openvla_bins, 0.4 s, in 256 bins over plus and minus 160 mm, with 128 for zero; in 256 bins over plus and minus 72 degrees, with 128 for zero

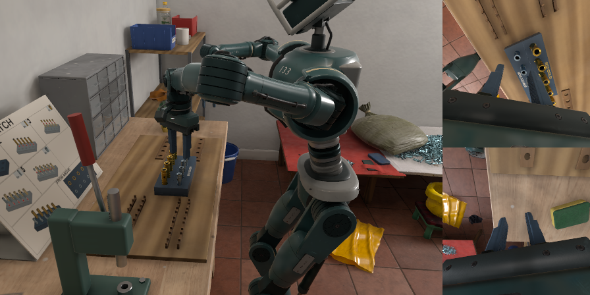R -50 -178 1473, -3 91 42, -98 6 -20, 32. L -119 11 1029, -2 91 42, -77 -29 57, 44. Base. Camera 598, 3 -91 -42

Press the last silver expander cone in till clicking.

128 128 128 128 128 128 74 131 111 122 130 57 95 143 128 128 128
